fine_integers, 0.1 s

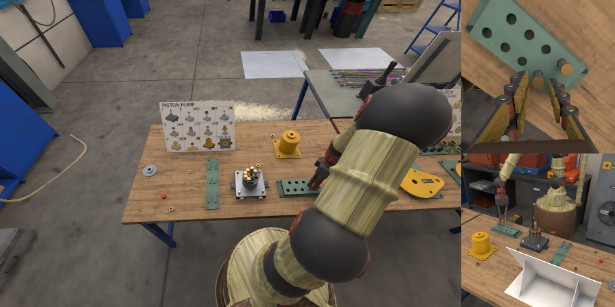R 270 -393 938, 0 0 -100, 37 -93 0, 28. Base. Camera 43 156 1734, 56 -25 -79, -40 -92 0
26993,-39302,93813,-30853,-5886,-54,2844,0,0,0

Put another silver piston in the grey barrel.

26954,-39288,92938,-30868,-5887,-61,2846,6,15,3
